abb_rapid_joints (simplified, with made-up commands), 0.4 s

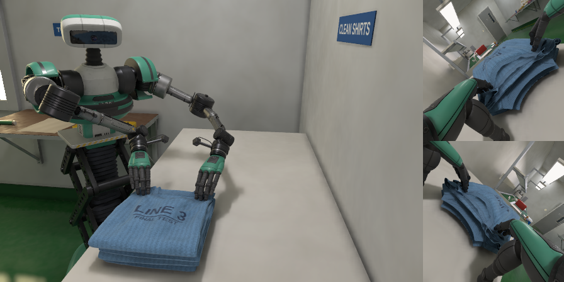R joints 98 7 -122 111 44 -100 140, 425 -13 53, 24 -13 -96, 85 -44 28, 96, tips 15 -12 123, 21 106 124, 4 107 126, -13 107 122, -28 104 102. L joints 62 43 -66 76 106 -42 -53, 594 122 54, 14 -24 -96, -45 85 -28, 96, tips 15 12 123, 21 -106 124, 4 -107 125, -13 -107 122, -28 -104 102. Torso joints 265. Base. Camera 1367 -512 589, -72 62 -32, 65 76 0
T_ROB_R: MoveAbsJ [98.0,7.2,-121.7,111.4,43.7,-100.5,140.2], v10, fine, tool0;
T_ROB_R: g_MoveTo 96.0;
T_ROB_R: Set_thumb [14.8,-12.4,122.9];
T_ROB_R: Set_index [20.8,106.0,124.1];
T_ROB_R: Set_middle [4.3,106.6,125.6];
T_ROB_R: Set_ring [-12.7,106.8,121.7];
T_ROB_R: Set_little [-28.0,104.5,102.0];
T_ROB_L: MoveAbsJ [61.5,43.1,-66.5,76.3,106.4,-41.7,-52.8], v10, fine, tool0;
T_ROB_L: g_MoveTo 96.0;
T_ROB_L: Set_thumb [14.7,12.2,122.8];
T_ROB_L: Set_index [21.2,-105.7,123.7];
T_ROB_L: Set_middle [3.6,-107.2,124.7];
T_ROB_L: Set_ring [-12.8,-107.1,121.8];
T_ROB_L: Set_little [-28.0,-104.1,102.4];
Set_torso [264.6];
Set_base [0.0,0.0,0.0];

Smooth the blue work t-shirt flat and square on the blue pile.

T_ROB_R: MoveAbsJ [97.9,7.7,-122.2,111.4,43.2,-99.9,140.2], v20, fine, tool0;
T_ROB_R: Set_thumb [14.9,-12.5,122.4];
T_ROB_R: Set_index [20.7,105.4,123.9];
T_ROB_R: Set_middle [4.3,106.4,125.6];
T_ROB_R: Set_ring [-12.6,106.0,121.7];
T_ROB_R: Set_little [-27.9,104.5,101.9];
T_ROB_L: MoveAbsJ [61.3,42.4,-66.5,75.3,106.3,-41.6,-53.3], v20, fine, tool0;
T_ROB_L: Set_thumb [14.8,12.2,122.8];
T_ROB_L: Set_index [21.3,-105.3,123.8];
T_ROB_L: Set_middle [4.1,-107.1,125.3];
T_ROB_L: Set_ring [-12.7,-106.4,122.0];
T_ROB_L: Set_little [-27.9,-104.3,102.4];
Set_base [-0.1,0.1,0.0];
